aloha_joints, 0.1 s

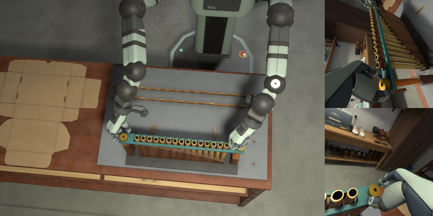R joints 129 22 30 62 44 -15 6, 696 -325 255, 23 23 -94, 70 -71 0, 17, tips 13 20 104, 13 61 106, 5 38 53, -8 36 46. L joints 131 -7 -3 61 -25 -26 -39, 695 93 258, 33 21 -92, -55 83 0, 18, tips 13 -18 104, 13 -59 105, 6 -38 53, -9 -36 47. Torso joints 679. Base. Camera 1066 -75 1664, -33 -8 -94, -10 99 -5
[2.285, -0.116, -0.054, 1.065, -0.440, -0.452, -0.673, 0.22, 0.013, -0.018, 0.104, 0.013, -0.059, 0.105, 0.006, -0.038, 0.053, -0.009, -0.036, 0.047, 2.254, 0.387, 0.519, 1.083, 0.775, -0.266, 0.105, 0.22, 0.013, 0.020, 0.104, 0.013, 0.061, 0.106, 0.005, 0.038, 0.053, -0.008, 0.036, 0.046, 0.679, 0.000, 0.000, 0.000]

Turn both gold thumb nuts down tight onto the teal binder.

[2.294, -0.162, -0.006, 1.048, -0.215, -0.520, -0.372, 0.25, 0.013, -0.016, 0.104, 0.013, -0.061, 0.105, 0.006, -0.037, 0.058, -0.008, -0.035, 0.051, 2.245, 0.383, 0.427, 0.997, 0.590, -0.458, -0.256, 0.25, 0.013, 0.017, 0.104, 0.013, 0.063, 0.106, 0.005, 0.037, 0.057, -0.008, 0.035, 0.050, 0.679, 0.000, 0.000, 0.000]
